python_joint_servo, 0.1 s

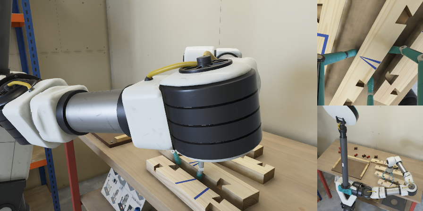R joints 129 71 -109 114 -80 93 47, 465 -301 872, 0 0 -100, -100 9 0, 83, tips 0 -40 200, 45 27 199, -45 27 199. Torso joints 199. Base. Camera 24 -739 1215, 56 78 -26, 81 -59 -2
arm.servo_j([2.244, 1.244, -1.904, 1.992, -1.395, 1.621, 0.817])
arm.gripper.move(0.083)
arm.move_thumb(0.000, -0.040, 0.200)
arm.move_index(0.045, 0.027, 0.199)
arm.move_middle(-0.045, 0.027, 0.199)
torso.move(0.199)
base.move(0.000, 0.000, 0.000)

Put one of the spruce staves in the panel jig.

arm.gripper.move(0.068)
arm.move_thumb(0.000, -0.025, 0.199)
arm.move_index(0.045, 0.026, 0.199)
arm.move_middle(-0.045, 0.026, 0.199)
